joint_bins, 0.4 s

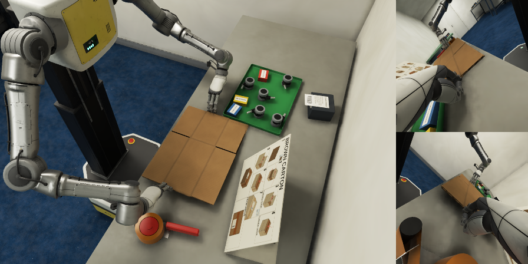R joints 11 46 -31 89 91 -59 -87, 488 -308 816, 14 13 -98, -2 99 13, 22, tips 26 80 110, 26 118 133, 6 118 135, -12 121 129. L joints 5 34 -14 84 81 -71 -94, 473 320 783, 14 -15 -98, -2 99 -15, 21, tips 26 -80 110, 25 -116 133, 6 -118 135, -12 -121 129. Torso joints 919. Base. Camera 871 -700 1992, -26 54 -80, 90 43 -1

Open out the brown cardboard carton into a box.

129 139 124 159 108 127 165 100 128 128 128 127 128 128 128 129 127 128 128 128 128 128 128 127 128 128 128 88 128 129 129 127 128 128 130 129 128 128 128 128 128 128 128 128
